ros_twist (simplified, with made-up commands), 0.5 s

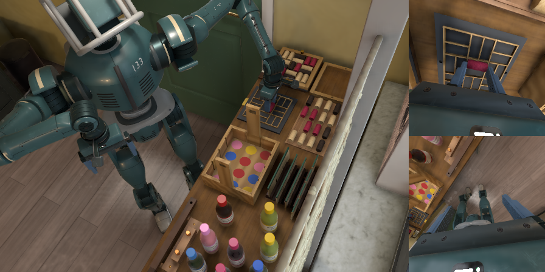R 333 -115 352, 0 0 -100, 0 -100 0, 110. L 175 489 40, 2 -6 -100, 58 -81 6, 44. Base. Camera 968 6 1221, -55 13 -82, 42 90 -13

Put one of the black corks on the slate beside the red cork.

right_twist: {linear: {x: 0.000, y: 0.000, z: 0.000}, angular: {x: 0.00, y: 0.00, z: 0.00}}
right_gripper: {position: 0.110}
left_twist: {linear: {x: 0.000, y: 0.000, z: 0.007}, angular: {x: 0.00, y: 0.00, z: 0.00}}
left_gripper: {position: 0.059}
cmd_vel: {linear: {x: 0.000, y: 0.000}, angular: {z: 0.000}}
